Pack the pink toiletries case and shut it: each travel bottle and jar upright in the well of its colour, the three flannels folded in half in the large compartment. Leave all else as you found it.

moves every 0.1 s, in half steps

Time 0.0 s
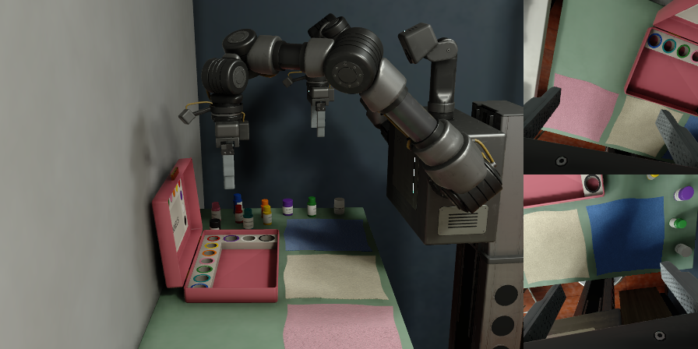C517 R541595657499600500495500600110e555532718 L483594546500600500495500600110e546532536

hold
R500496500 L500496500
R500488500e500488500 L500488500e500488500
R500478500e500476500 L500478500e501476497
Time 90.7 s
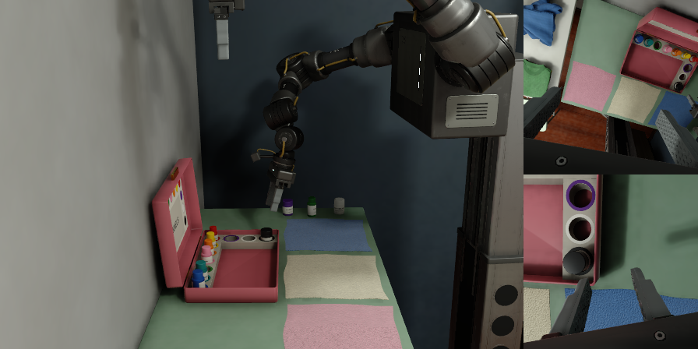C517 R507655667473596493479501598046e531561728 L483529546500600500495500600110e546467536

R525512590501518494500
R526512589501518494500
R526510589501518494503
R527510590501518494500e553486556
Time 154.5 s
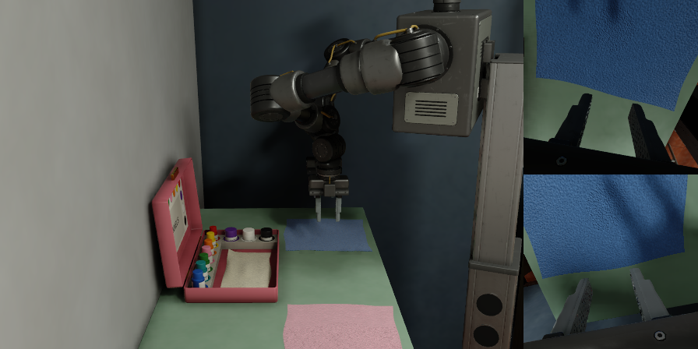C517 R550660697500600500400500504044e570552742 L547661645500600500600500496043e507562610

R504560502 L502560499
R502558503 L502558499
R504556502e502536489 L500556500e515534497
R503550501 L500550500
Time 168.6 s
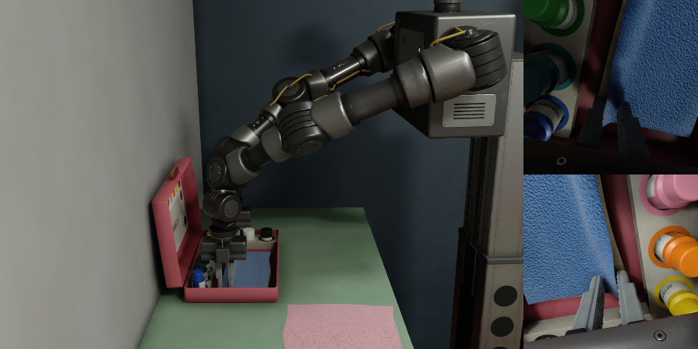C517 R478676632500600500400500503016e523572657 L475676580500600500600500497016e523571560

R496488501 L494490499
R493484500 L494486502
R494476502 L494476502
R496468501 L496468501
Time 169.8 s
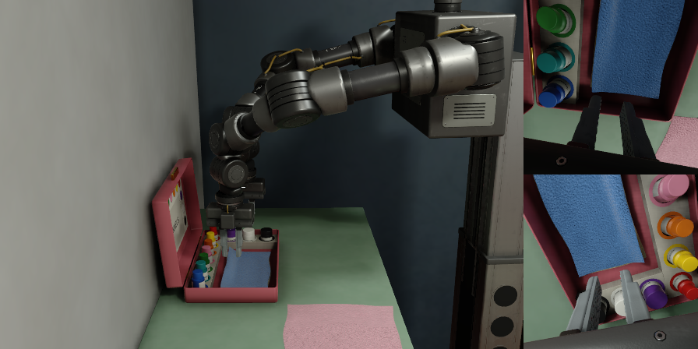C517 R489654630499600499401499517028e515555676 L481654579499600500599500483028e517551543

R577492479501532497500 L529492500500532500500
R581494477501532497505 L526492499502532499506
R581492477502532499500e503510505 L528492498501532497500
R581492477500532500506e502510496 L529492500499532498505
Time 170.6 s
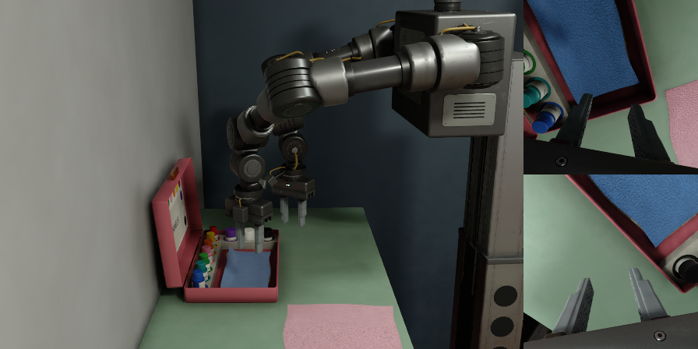C517 R522651621500600499419500559042e516557676 L492651580500600500581500441042e516545537

R544496487500518500500e497488478 L514496500500518500500
R527496494500510500500 L507498500500510500500
R513498498 L506500501
L501500502500502500500
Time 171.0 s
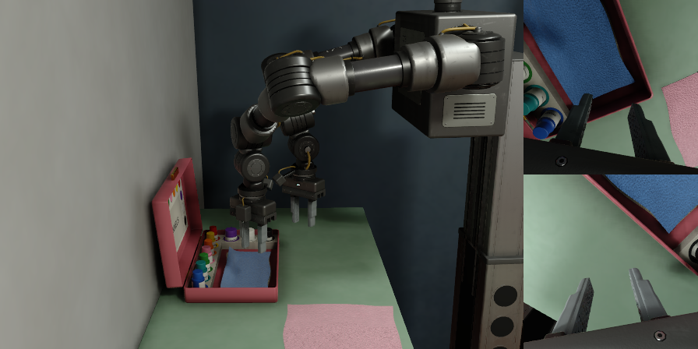C517 R528650619499600499424500565042e515556673 L494650580500600500577500436042e516544536

hold
hold
B500500501
B500500507
R500500500500502500500 B500500518
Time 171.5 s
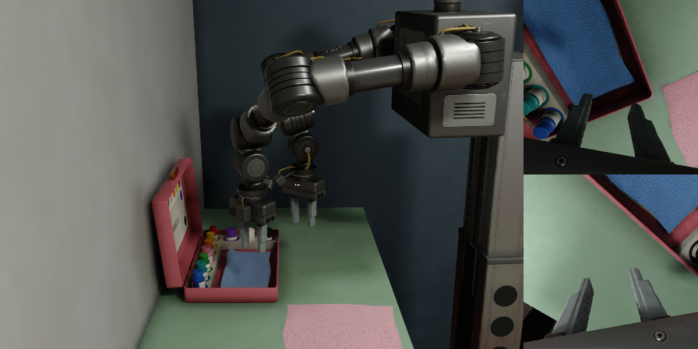C517 R527650619500600499423500564042e515556672 L494650579500600500577500436042e517544535

B500500532
R499500496 L502500496 B500500544
B500500555
L501500494 B500500563
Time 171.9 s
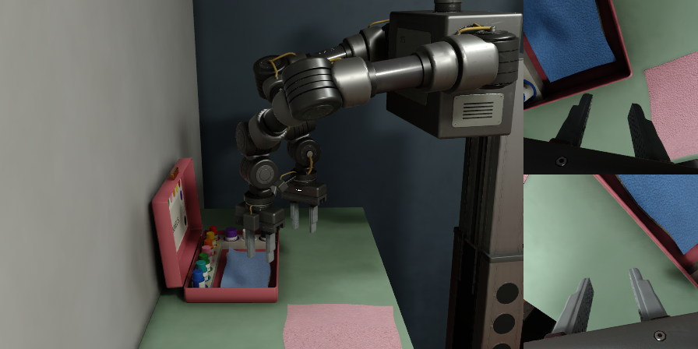C517 R527650606500600499416500555042e508556658 L499651563500600500584500446042e527544522

R502498496500498500500 B500500569
B500500575
L503498501 B500500577
R500500500 B500500576
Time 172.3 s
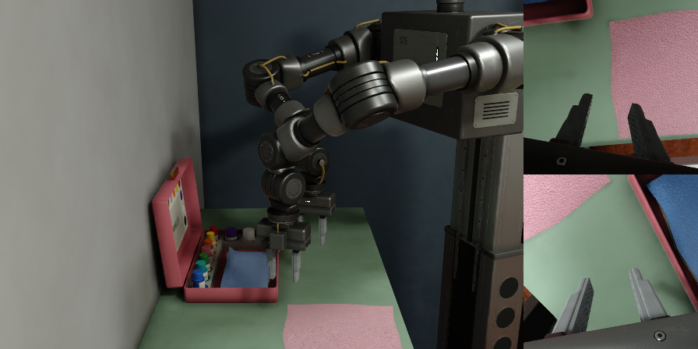C517 R531650585500600499406500534042e501556631 L513651536500600500594500465042e549544503

L502500499500498500500 B500500574
B500500570
B500500561
L498498504 B500500553
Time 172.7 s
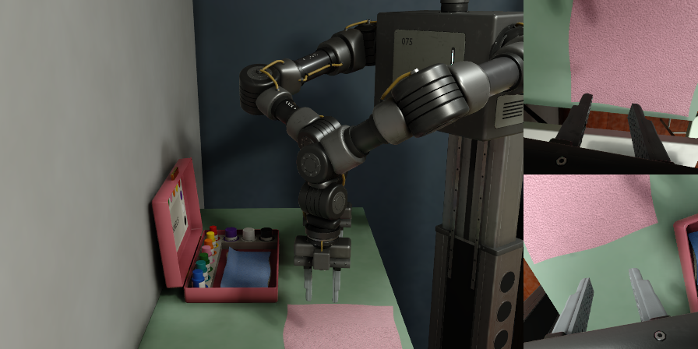C517 R539650565500600499401500514042e500556605 L532651514500600500599500486042e573544489

B500500542
R498500504 B500500530
R498500504 B500500517
R498500504500502500500 L498500504500502500500
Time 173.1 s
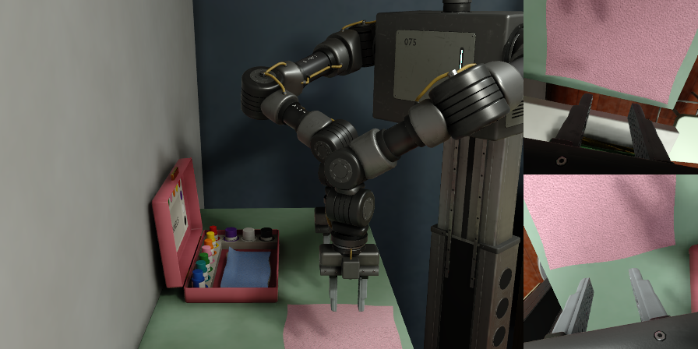C517 R544650557500600499400500505042e501556593 L541650505500600500600500496042e585544484

hold
R499500503500500500500
hold
hold
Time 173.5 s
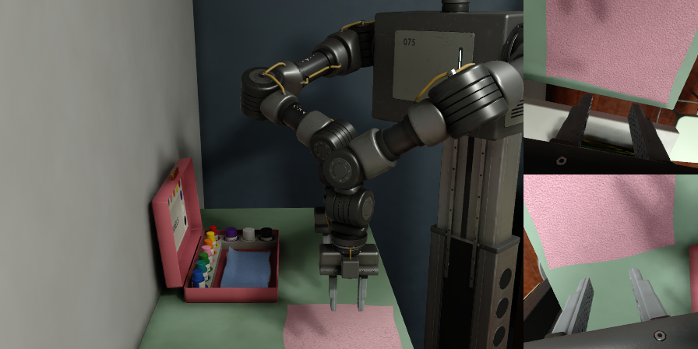C517 R543650558500600499400500505042e501556593 L541650506500600500600500495042e585544484

hold
R500506500 L500506500
R500514500 L500514500
R500528500 L500528500
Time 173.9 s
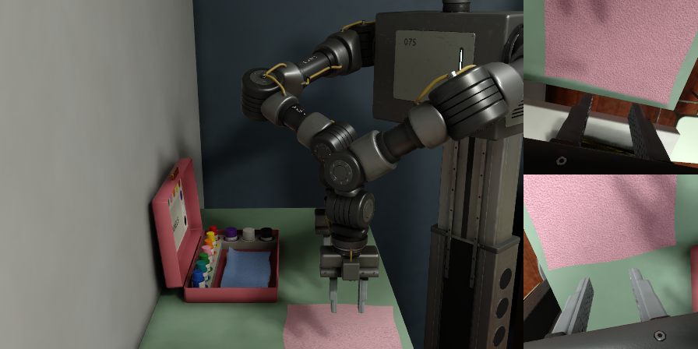C517 R543652558500600499400500505042e501557593 L541652506500600500600500495042e585545485

R503540501 L499540498
R504552499 L501550497
R503558498 L502558496
R502560499 L501560497500498500500e506558513
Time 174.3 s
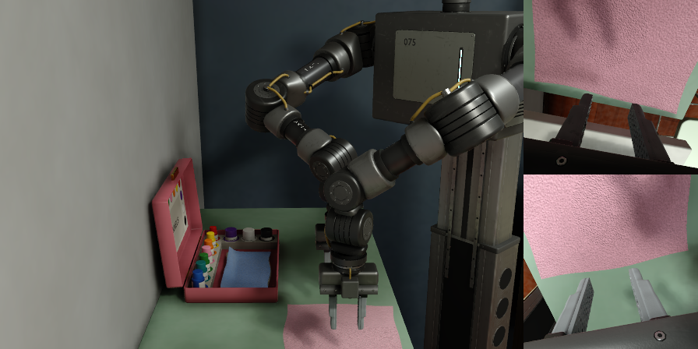C517 R544662557500600500400500505042e504565594 L541662505500600500600500495042e584553487

R503560498500498500500 L501560497
R503556498 L502556499
R502550499 L502550499
R502540499 L501540497
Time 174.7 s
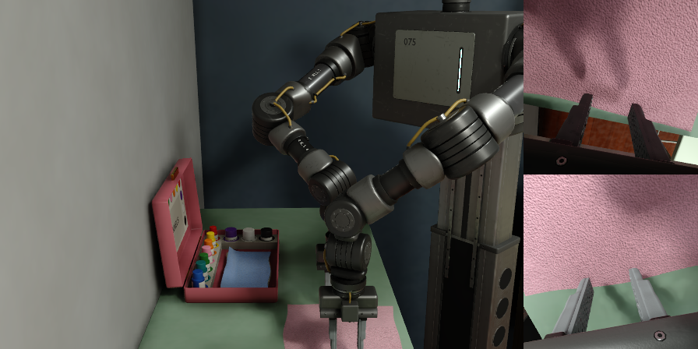C517 R544674557500600500400500504042e508573594 L541674505500600500600500496042e585563491

R501530502e509514499 L499532498
R500520500 L500522500
R500514500 L501514502
R503510501 L500508500e510516500
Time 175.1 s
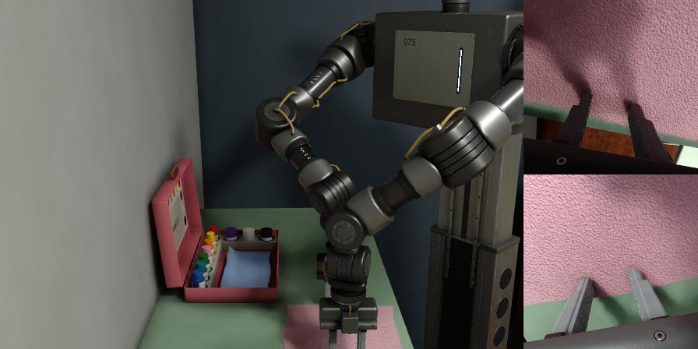C517 R544679557500600500400500504042e510575594 L541679505500600500600500496042e585568493

R501506502 L500506500
hold
hold
hold
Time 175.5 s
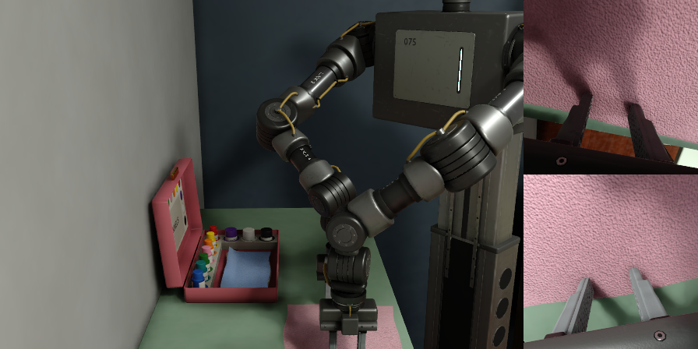C517 R544680557500600500400500504042e510576594 L541680505500600500600500496042e586569493

R501504502500500500492 L500504500500500500492
hold
L500504500500500500492
R500504500500500500492 L500504500
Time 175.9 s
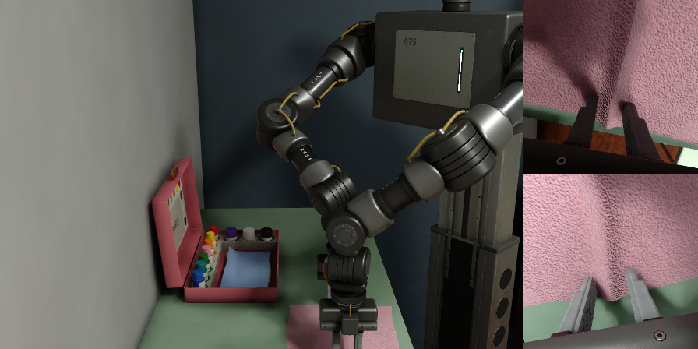C517 R545680557499600499400500504028e510576594 L541680505500600500600500496029e586570493

L500504500500500500492
R500504500500500500492
L500504500500500500492
R498504501502500499492
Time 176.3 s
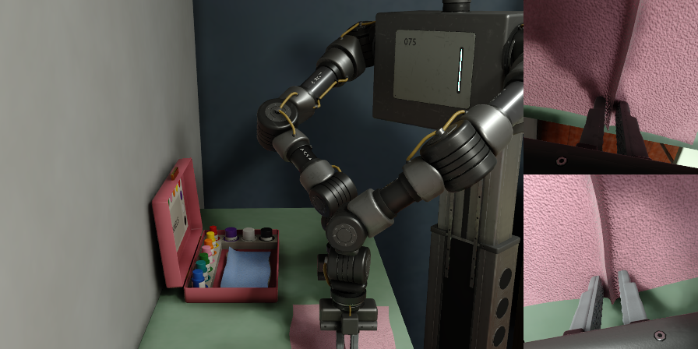C517 R545680557499600499400499504013e510576594 L541680505500600499600500496014e586569493

L500504500500500500495
R498504501500500500496
L500504500500500500497
R500504500500500500497
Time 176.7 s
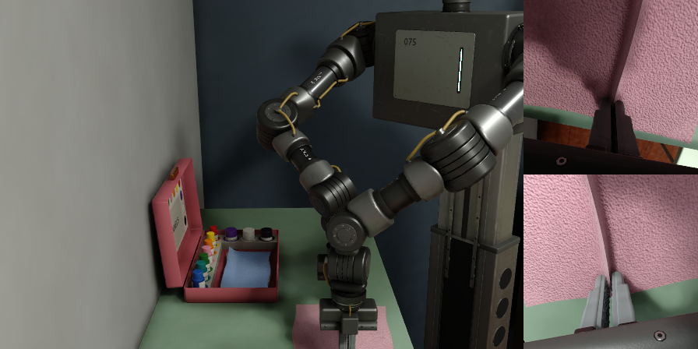C517 R545680557500600499400500504003e510576594 L541680505500600499600500495003e586569493

L500504500502500499497
hold
hold
hold
R498498501 L500498500
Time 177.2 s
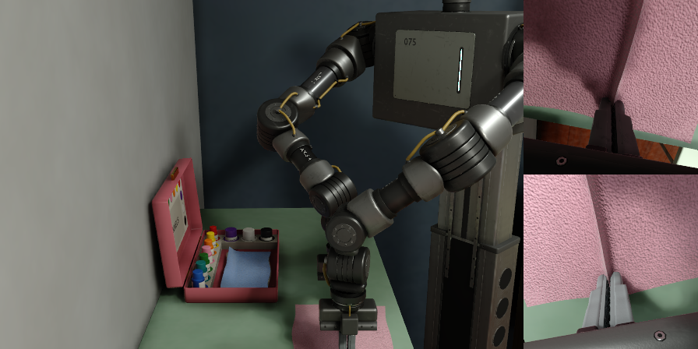C517 R545680557500600500400500504003e510576594 L541680505500600500600500495002e586570494

R498490501 L500490500
R500476500 L500478500
R500464500 L500464500
R501454502 L502452499
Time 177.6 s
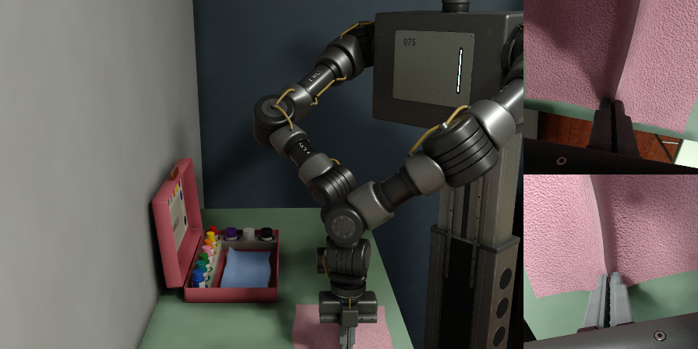C517 R544674557500600499400500504002e508573594 L541674505500600500600500495002e586566491

R500450500 L502448499
R500448500 L500446500
R500448500e486460493 L500448500500500500500
R500446500 L500448500
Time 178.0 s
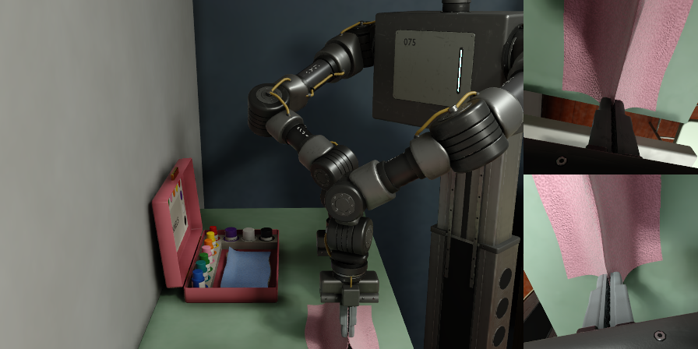C517 R544663557500600499400500504002e505566593 L541663505500600500600500495002e587559486

R500446500 L500446500
R500446500 L502446499
R501448502 L500446500
R501448502 L498448501
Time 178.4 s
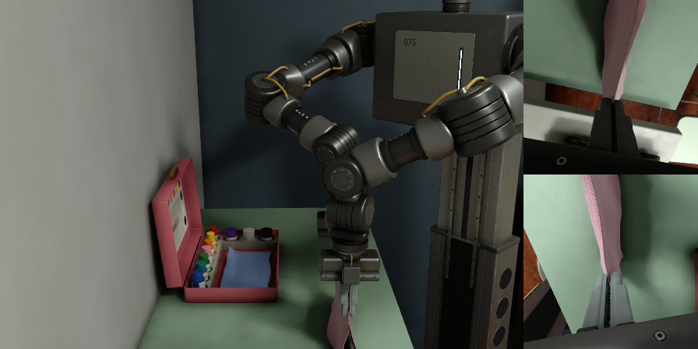C517 R545651557499600499400500504002e503558592 L541651505499600500600501495002e588551483

R500448500e492448491 L500448500e503460491
R500454500e495438486 L500452500e502462492
R500460500e496450491 L500460500e501470494
R501472502e496472498 L501472502e502480496
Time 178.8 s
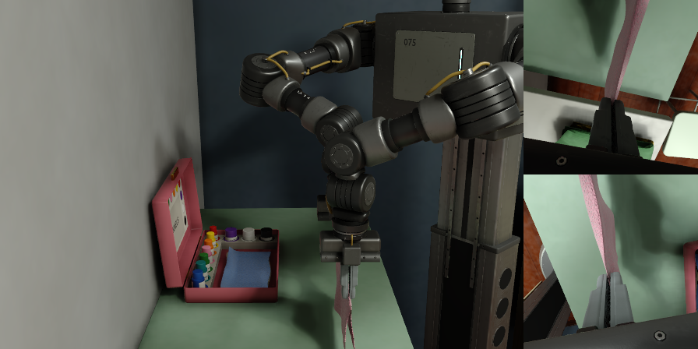C517 R545642557500600499400500504002e501548590 L541642505500600500600500496002e589544481

R500482500 L500482500
R500492500 L500492500
hold
hold
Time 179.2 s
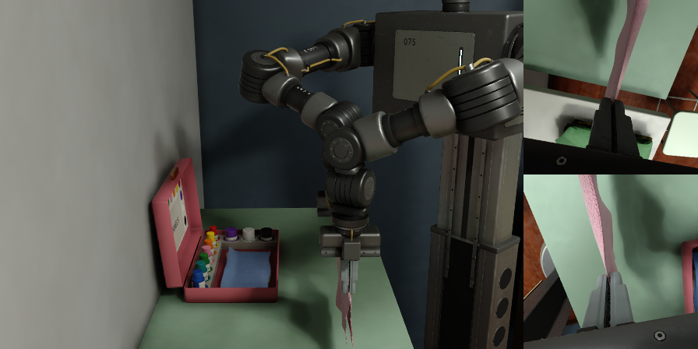C517 R544640557500600500400500504002e501546590 L541640505500600500600500495002e589542481

hold
hold
hold
hold
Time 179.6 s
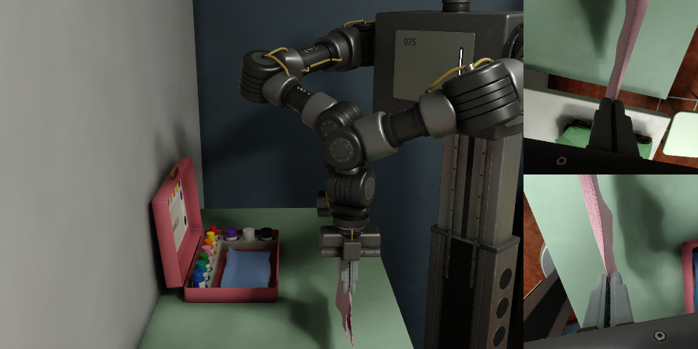C517 R545640557500600500400500504002e501546590 L541640505500600500600500495002e589542481

hold
hold
hold
B500500499
